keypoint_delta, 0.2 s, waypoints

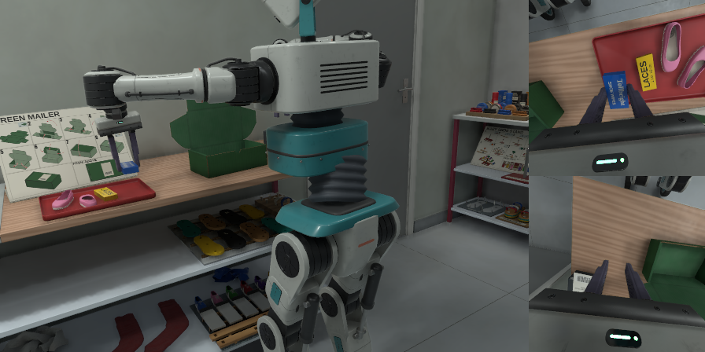R 58 221 1668, -3 100 4, -83 0 -56, 40. L -462 309 1287, 0 99 17, -87 8 -48, 48. Base. Camera 1253, -2 28 96, 100 6 0

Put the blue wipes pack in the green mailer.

R500500500 L500496500504499503496500499 B500500500
